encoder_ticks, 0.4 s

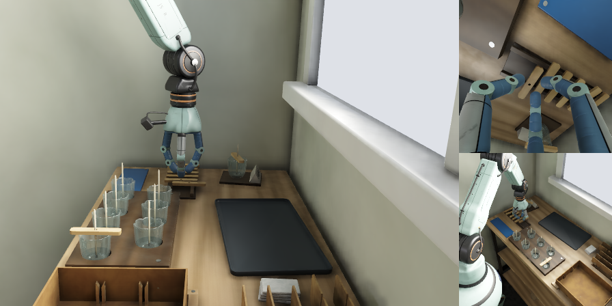R joints -28 40 100 -6 33 -57, 435 244 56, 0 0 -100, 1 100 0, 25, tips 0 -27 147, 15 9 147, -15 8 147. Torso joints 282. Base. Camera 475 -847 390, 6 96 -26, 100 -5 4
1732,2507,3186,1981,2427,1400,25,0,-27,147,15,9,147,-15,8,147,282,0,0,2048

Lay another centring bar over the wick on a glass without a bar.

1733,2522,3181,1980,2416,1405,25,0,-27,147,15,9,147,-15,9,147,282,0,0,2048
